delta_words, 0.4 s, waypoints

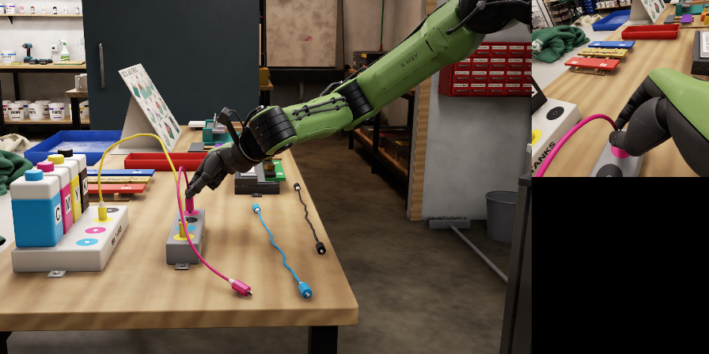R -144 304 1095, -66 74 -11, -17 -1 99, 0, tips 15 38 123, 16 56 124, 6 44 66, -10 41 57. Base. Camera 388, 0 24 97, 100 -1 0

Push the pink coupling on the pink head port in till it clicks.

R right 1 down 6 away 2 tipaway 0t501508497i502493497m500501497r500501498 B500500500
